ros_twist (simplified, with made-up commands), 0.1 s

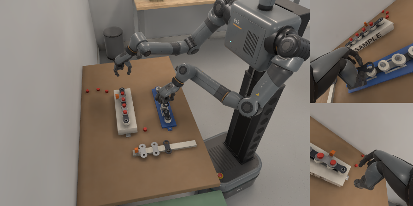R 621 -361 151, -1 -2 -100, 94 -35 0, 27, tips 17 16 123, 26 76 125, 6 44 75, -13 40 67. L 479 -108 74, 0 1 -100, -100 9 0, 9, tips 17 -28 108, 25 -62 109, 6 -45 63, -14 -43 57. Base. Camera 942 764 1012, -30 -66 -69, -90 43 -2

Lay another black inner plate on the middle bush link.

right_twist: {linear: {x: 0.000, y: 0.000, z: 0.000}, angular: {x: 0.00, y: 0.00, z: 0.00}}
right_gripper: {position: 0.027}
right_thumb: {thumb_x: 0.000, thumb_y: 0.000, thumb_z: 0.000}
right_index: {index_x: 0.000, index_y: 0.000, index_z: 0.000}
right_middle: {middle_x: 0.000, middle_y: 0.000, middle_z: 0.000}
right_ring: {ring_x: 0.000, ring_y: 0.000, ring_z: 0.000}
left_twist: {linear: {x: -0.015, y: -0.079, z: -0.023}, angular: {x: 0.00, y: 0.00, z: 0.00}}
left_gripper: {position: 0.000}
left_thumb: {thumb_x: 0.000, thumb_y: 0.000, thumb_z: 0.000}
left_index: {index_x: 0.000, index_y: 0.000, index_z: 0.000}
left_middle: {middle_x: 0.000, middle_y: 0.000, middle_z: 0.000}
left_ring: {ring_x: 0.000, ring_y: 0.000, ring_z: 0.000}
cmd_vel: {linear: {x: 0.000, y: 0.000}, angular: {z: 0.00}}
